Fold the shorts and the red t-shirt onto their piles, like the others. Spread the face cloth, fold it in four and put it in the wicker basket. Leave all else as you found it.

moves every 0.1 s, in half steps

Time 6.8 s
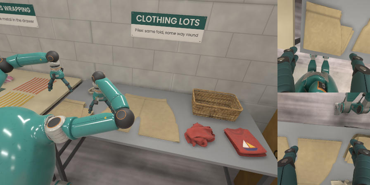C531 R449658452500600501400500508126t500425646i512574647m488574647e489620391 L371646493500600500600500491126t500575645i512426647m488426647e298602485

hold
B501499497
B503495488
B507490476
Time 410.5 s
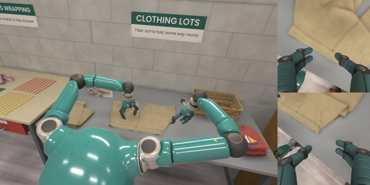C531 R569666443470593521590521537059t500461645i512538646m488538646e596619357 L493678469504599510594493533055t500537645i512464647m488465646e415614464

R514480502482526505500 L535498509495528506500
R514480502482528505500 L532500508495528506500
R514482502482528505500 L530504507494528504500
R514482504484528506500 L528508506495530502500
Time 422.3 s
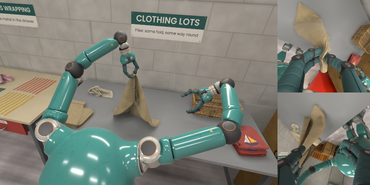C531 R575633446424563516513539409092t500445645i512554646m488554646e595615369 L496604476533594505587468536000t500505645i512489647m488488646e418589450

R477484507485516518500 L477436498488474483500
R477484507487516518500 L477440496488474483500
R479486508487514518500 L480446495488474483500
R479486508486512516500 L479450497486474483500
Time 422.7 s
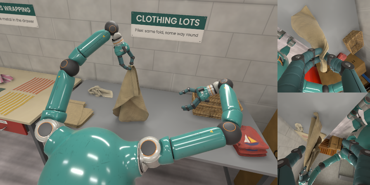C531 R570629447418554518498530405092t500445645i512554646m488554646e595616368 L491591475543590504574462556000t500505645i512489647m488488646e413585447

R479488508487510514500 L479456497483476484500
R477486507489508515500 L478458494481478485500
R477486507488506517500 L479458493479478484500
R475488506489506515500 L479460493479478484500
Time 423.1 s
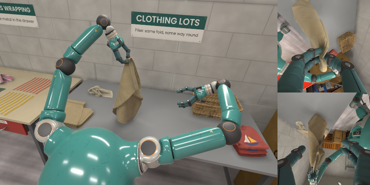C531 R565626449413546519489520403092t500445645i512554646m488554646e595616369 L487581474554584500558463573000t500505645i512489647m488488646e409584446

R473490510489508515500 L479464493479478484500
R472488509489508515500 L480466491479480484500
R472490509489508515500 L480468491479480484500
R473490507489506515500 L480472491479480484500
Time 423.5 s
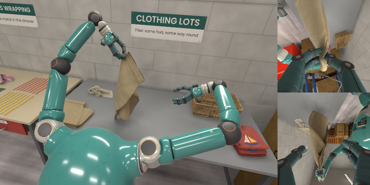C531 R559623451410538520482509402092t500445645i512554646m488554646e595616368 L482573472564577496540470587000t500505645i512489647m488488646e403583446

R475492506490506513500 L482480492480482486500
R475494506491506511500 L485484493483484488500
R482494505494504508500 L489490495489488491500
R488496503495502506500 L492494494492492494500
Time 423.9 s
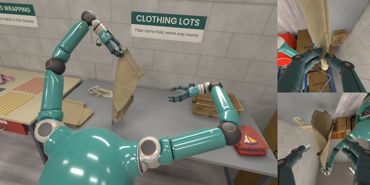C531 R554621453408532521478501402092t500445645i512554646m488554646e595616368 L479570471571570496527478594000t500505645i512489647m488488646e396585447

hold
L498498499498498499500
R500500500
hold
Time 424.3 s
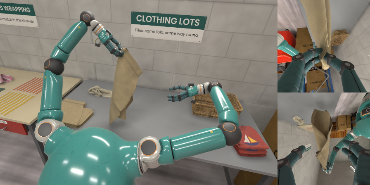C531 R553621453407531521478499403092t500445645i512554646m488554646e595616368 L479569470572569495525480595000t500505645i512489647m488488646e395585447

hold
hold
hold
hold
